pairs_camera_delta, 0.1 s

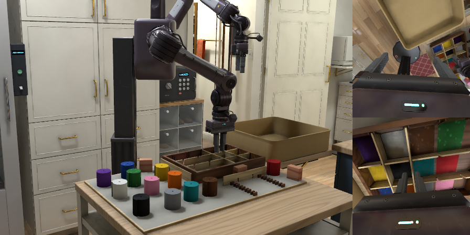R 173 126 1550, -1 98 21, -86 10 -50, 18. L 299 -226 1811, -1 98 21, 2 21 -98, 110. Base. Camera 523, 1 -98 -21

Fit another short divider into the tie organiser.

R: position x=+20 y=-15 z=-13 rotation rx=-0.6 ry=+10.8 rz=+2.6 | L: position x=+0 y=+0 z=+0 rotation rx=-0.1 ry=+0.0 rz=-0.1 | base forward=+0 left=+0 turn_left=+0.0
